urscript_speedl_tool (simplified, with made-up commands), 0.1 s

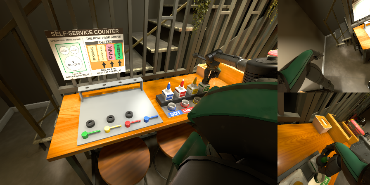R 456 407 696, 0 100 0, 71 0 70, 35, tips 13 20 124, 24 70 126, 6 70 125, -10 40 64, -21 39 57. L -492 -13 -126, 0 100 0, 71 0 -71, 96, tips 15 12 123, 21 -106 124, 4 -106 125, -13 -107 122, -28 -104 102. Base. Head -45 36. Camera 525, 0 59 81, 100 -1 0

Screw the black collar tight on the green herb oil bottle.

right: speedl(in_tool([-0.002, -0.005, 0.002, 0.04, -0.04, -0.64]), a=5)
right: rq_move(153)
right: set_thumb([0.000, 0.000, 0.000])
right: set_index([0.001, 0.012, 0.000])
right: set_middle([0.000, 0.011, 0.000])
right: set_ring([0.000, 0.000, 0.000])
right: set_little([0.000, 0.000, 0.000])
left: speedl(in_tool([0.000, 0.000, 0.000, 0.00, 0.00, 0.00]), a=5)
left: rq_move(0)
left: set_thumb([0.000, 0.000, 0.000])
left: set_index([0.000, 0.000, 0.000])
left: set_middle([0.000, 0.000, 0.000])
left: set_ring([0.000, 0.000, 0.000])
left: set_little([0.000, 0.000, 0.000])
set_base([0.000, 0.000, 0.00])
set_head([0.00, 0.00])
